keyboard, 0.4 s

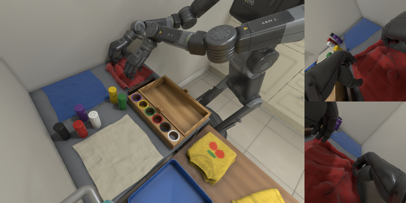R -157 574 733, -25 94 -22, -72 -33 -61, 0, tips 15 49 120, 22 59 125, 4 57 124, -12 54 122, -28 56 109. L -50 552 630, -3 100 2, 77 1 64, 60, tips 15 -9 125, 21 -84 125, 4 -84 125, -13 -85 122, -27 -87 109. Base. Camera 608, 6 78 62, 100 -8 0

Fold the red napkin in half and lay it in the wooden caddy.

R> d1 r3 w1 k2 j3 L> f13 k2 q1
